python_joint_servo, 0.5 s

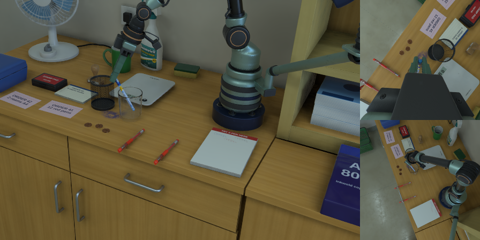R joints 14 5 128 24 -1, 404 -102 146, 38 -10 -92, -23 -97 1, 10. Camera 667 1197 754, -31 -81 -50, -94 33 6
arm.servo_j([0.247, 0.095, 2.231, 0.412, -0.016])
arm.gripper.move(0.010)

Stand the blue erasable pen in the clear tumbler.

arm.servo_j([0.247, 0.121, 2.240, 0.376, -0.017])
arm.gripper.move(0.036)
